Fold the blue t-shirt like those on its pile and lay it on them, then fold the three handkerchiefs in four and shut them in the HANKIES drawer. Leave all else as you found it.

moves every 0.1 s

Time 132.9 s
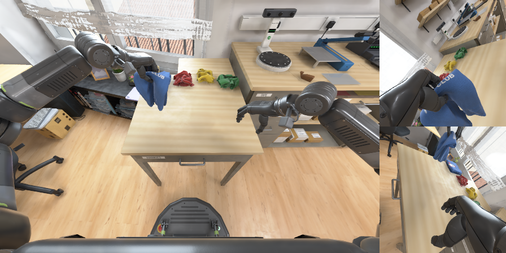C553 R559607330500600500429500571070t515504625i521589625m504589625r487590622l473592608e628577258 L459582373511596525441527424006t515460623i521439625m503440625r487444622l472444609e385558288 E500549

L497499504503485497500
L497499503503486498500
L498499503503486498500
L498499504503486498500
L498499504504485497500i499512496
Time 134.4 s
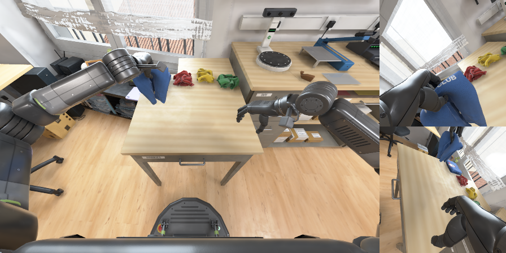C553 R559606330500600500429500571070t515504625i521589625m504589625r487590622l473592608e628577258 L457581379500591542500542409006t515460623i521440625m504439625r487444622l472444609e391563293 E500549

L499499499
hold
hold
hold
hold
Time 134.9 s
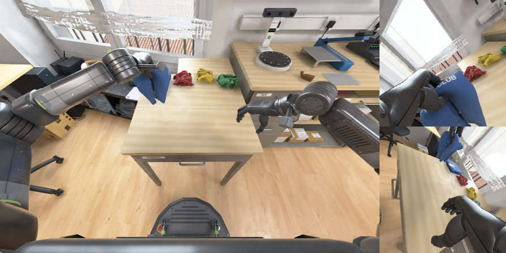C553 R559606330500600500429500571070t515504625i521589625m504589625r487590622l473592608e628577258 L457581379500591542500542409006t515460623i521440625m504439625r487444622l472444609e391563293 E500549

hold
hold
hold
hold
L499499504501499500500
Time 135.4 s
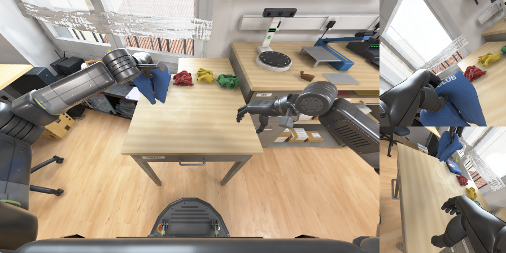C553 R559606330500600500429500571070t515504625i521589625m504589625r487590622l473592608e628577258 L457581380500590543500543410006t515460623i521440625m504439625r487444622l472444609e391563293 E500549

L499500509
L499500514502500500500
L498500517503500500500
L498501519503500500500
L498501520504500500500e507500505
